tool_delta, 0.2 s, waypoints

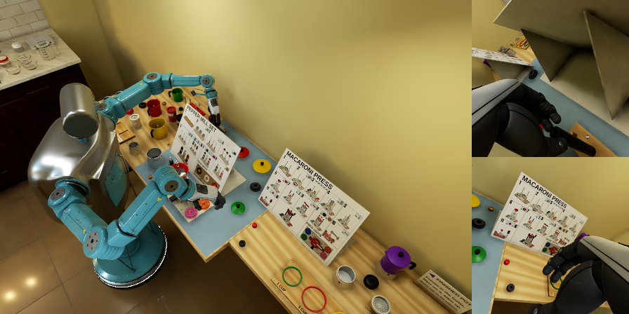R -99 875 553, 0 100 0, 98 0 18, 44, tips 15 17 124, 24 76 125, 6 76 125. L -118 1071 1208, 0 100 -1, -42 1 91, 19, tips 15 -31 125, 24 -65 125, 7 -64 125. Base. Camera 1199, 0 75 67, 100 0 0

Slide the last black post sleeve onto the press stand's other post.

R500500500500500500501t500501500i500500500m500500500 L500500501500500500491t500495500i500504500m500505500 B500500500
